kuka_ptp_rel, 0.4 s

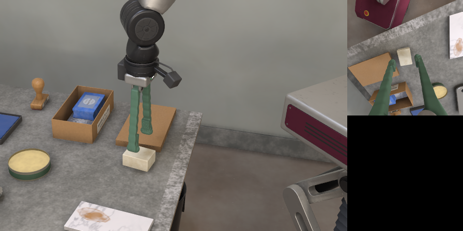R joints -42 50 12 106 -25 26 36, 358 389 74, 0 -1 -100, -59 81 -1, 57. Torso joints 231. Camera -425 867 689, 69 -50 -52, -56 -83 5

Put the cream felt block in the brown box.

PTP_REL {A1 -1.26, A2 4.52, A3 -1.91, A4 -1.75, A5 -0.42, A6 -3.08, A7 0.79}
